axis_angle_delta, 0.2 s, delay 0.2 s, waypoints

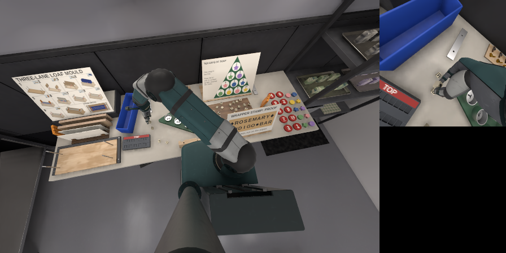R 382 448 76, -57 4 -82, 82 2 -57, 5, tips 15 33 125, 15 61 126, 7 45 62. Base. Head -3 68. Camera -3 171 893, 37 -2 -93, -5 -100 0

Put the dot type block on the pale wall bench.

position: -0.8 3.5 -4.6; rotation: -0.20 0.31 -0.93 2.4; gripper: 0.0; thumb: 0.1 1.2 -0.3; index: 0.1 -1.2 -0.4; middle: 0.0 0.0 0.0
base: 0.0 0.0 0.0
